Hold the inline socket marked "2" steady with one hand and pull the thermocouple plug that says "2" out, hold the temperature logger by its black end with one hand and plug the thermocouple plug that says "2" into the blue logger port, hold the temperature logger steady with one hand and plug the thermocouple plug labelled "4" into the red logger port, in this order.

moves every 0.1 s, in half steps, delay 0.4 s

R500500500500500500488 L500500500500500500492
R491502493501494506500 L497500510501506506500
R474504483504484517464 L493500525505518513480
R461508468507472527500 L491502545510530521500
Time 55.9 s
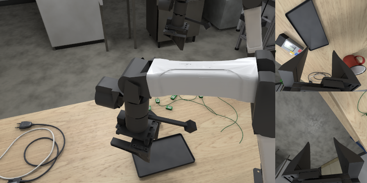C542 R552629472502600498469498405075 L507631333501600501470502405075

R455510451508460535500 L495502564513540526489
R452504437508452541500 L498496574517548530500
R453498429505448545500 L500490576521552532500
R454498427503448545500 L500488574523554533500
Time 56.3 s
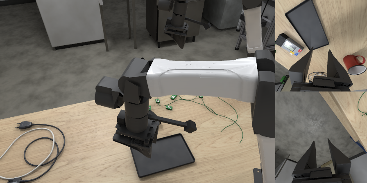C542 R550630471500600498472498404032 L507632334500600502467502406047

R458500423499448542500 L502490575525554531500
R460504421498446542500 L504492575525556527500
R462504420496446540500 L506492577525556525500
R464504420494446542500 L508492577525556525500
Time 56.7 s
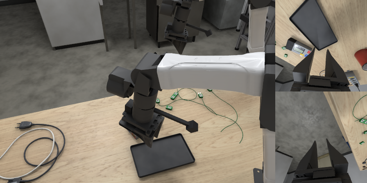C542 R547632462486599499493498400032 L509633343491599508448502415036

R463500418492446541500 L512492578528558523500
R465500416490444541500 L514492576528558523500
R465500416490444541500 L514490576530558521500
R467500416488444541500 L516490576532558520500
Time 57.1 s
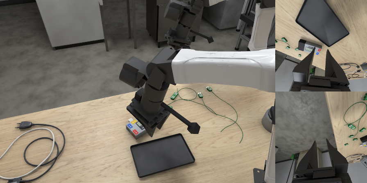C542 R544635451474596494516498401032 L511633352486597519429504429036

R469500414486442539500 L516488576532558518500
R471498414484442538500 L518488576533558516500
R471496412482442538500 L520488577533558516500
R475504411478442536500 L524496577533558512500
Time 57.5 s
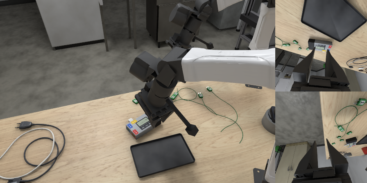C542 R542637441464592483538498408032 L514634360486594532414505448036

R480516409477442530500 L528508575531558507500
R483524414477444526500 L526504577534558506500
R488528420480448522500 L520494581536558506500
R493532433484454516500 L517492582536558506500
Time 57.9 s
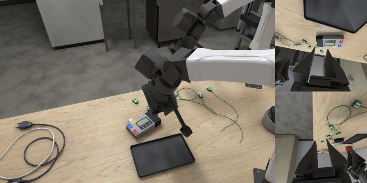C542 R540639432459586471556499417032 L516635368490590543406506467036

R499538450489462511500 L522496581534558502500
R504534464493472505500 L526500577532558497500
L533498572531558493500
R502518482 L537498566531558489500
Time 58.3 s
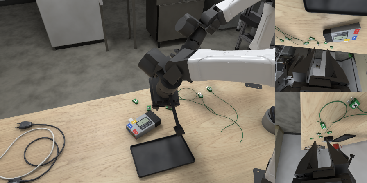C542 R539641422459579455573499432032 L519634376500583555401506490036

R502514484 L544498563530558487500
L548500559528556483500
L550502556526556481500
L546502555524554482500
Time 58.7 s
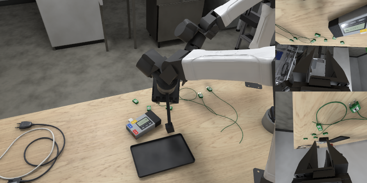C542 R538644419462576448580499440032 L522635385516575564402506517036

L536502554524550484500
L525504551521544490500
L511506549521538496500
L504506539516528498500
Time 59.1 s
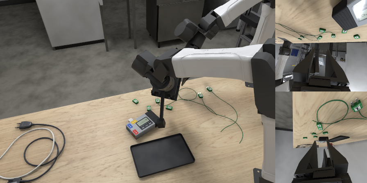C542 R538644419461576448580500440032 L526635392535567565409509540036

L505504529
hold
hold
hold
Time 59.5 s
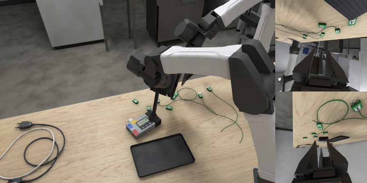C542 R538644419461576448580500440032 L526636399547561564417506555036

hold
L508504505
L488512481496500498500
L467520454490496499500
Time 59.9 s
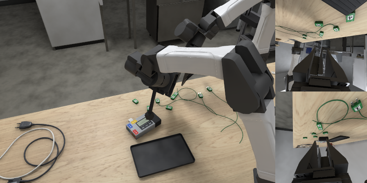C542 R538644419461576448580500440032 L526636400548560563419504558036

L447526428486494499500
L433532410484492498500
L422538399484492500500
L424542399484494500500
L429542408488498501500
L432540420490500503500
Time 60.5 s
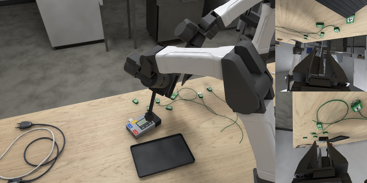C542 R538644419461576448580500440032 L524636397548561563418505558036

L440536437494500503500
L451530452495502506500
L467524468
hold
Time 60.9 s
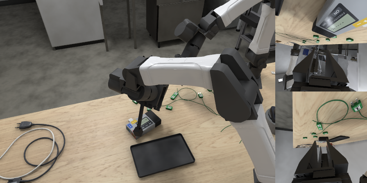C542 R538644418461576448580500440032 L511641383544564563415508551036

hold
hold
hold
R498516486
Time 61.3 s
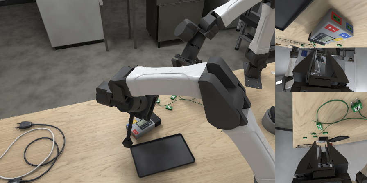C542 R538644418461576448580500441032 L504643377542566563414506551036

R490520483498492498497
R490536481499492490500
R490548479500492486500
R480548476
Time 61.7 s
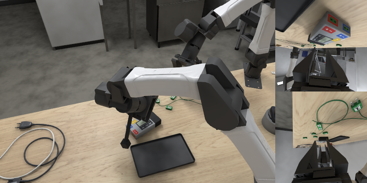C542 R538644418461576448580500441032 L504643377542566562414506551036

R476546477
R483546490498496496500
R489542505498498498500
R491522509
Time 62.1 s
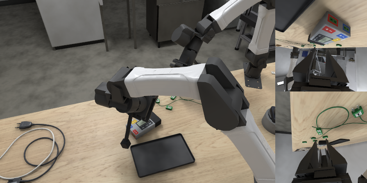C542 R538651418467579448581495441029 L504643377542566562414506551036

R491504511495498506500
R495496508
R497496506495498506500
hold
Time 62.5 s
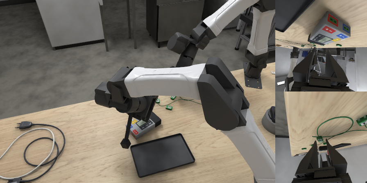C542 R537657418470581449580493441029 L504643377542566562414506551036

hold
R502514500498498502500
R504526502498498498471
R504530500
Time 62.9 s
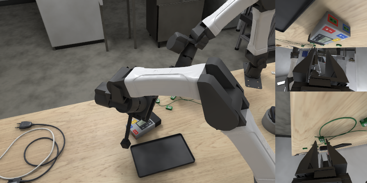C542 R537657419469580449580493441029 L504643377542566562414506551036

hold
hold
R506528503
hold
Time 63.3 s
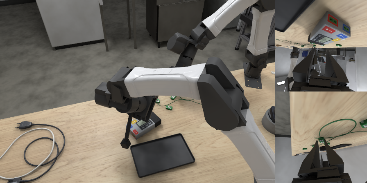C542 R537657419469580449580493441015 L504643377542566562414505551036

hold
R506522503498498496510
R504518500500498498507
R499512492500496500500
R492504483500494502500
R490504479500492502500
R488508483500492502500
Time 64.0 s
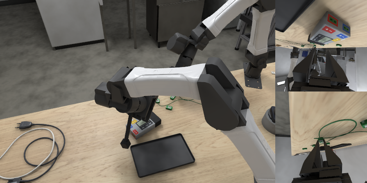C542 R536657419469580448581493441023 L504643377542566562414505551036

R488508483
R489508487500494502478
R489506487500494504500
hold
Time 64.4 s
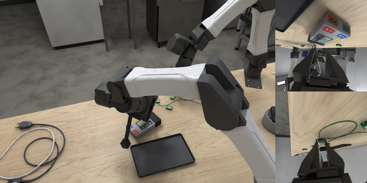C542 R537658418470580448581493442022 L504643377542566562414505551036

R491504487
hold
hold
hold
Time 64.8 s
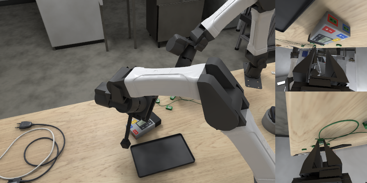C542 R536658417470580448581493442015 L504643377542566562414505551036

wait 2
R493474487496494504500 L510498521504502500500
R498448486491494505500 L523486549510502501500
R493432487485496508500 L541478571512502501500
R489422489478498514500 L557474587514504500500
R485420492474500519500 L570464594516504500500
R482426498471504523500 L568450594516502500500
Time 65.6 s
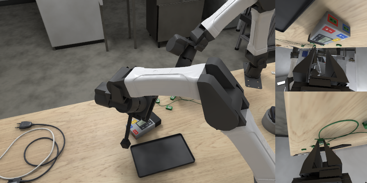C542 R536658417470580448582493443015 L504643377542566562415505552036

R491436507472508521500 L565446589516500500500
R507446513474510517500 L563450587516500500500
R513458509 L565456585514500498500
L567462584513500495500
